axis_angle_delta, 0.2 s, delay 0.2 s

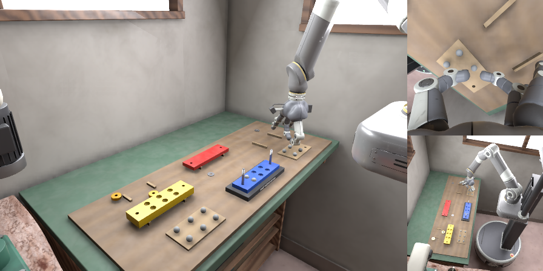R 499 -236 49, 0 0 -100, 79 -61 0, 20, tips 0 -23 158, 30 124 157, 0 20 160, -30 122 159. Base. Camera -1 708 516, 67 -62 -40, -68 -73 0

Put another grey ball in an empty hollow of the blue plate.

position: 0.0 0.0 -2.5; gripper: 1.9; thumb: 0.0 0.0 0.0; index: 0.0 0.0 0.0; middle: 0.0 0.0 0.0; ring: 0.0 0.3 -0.3
base: 0.0 0.0 0.0
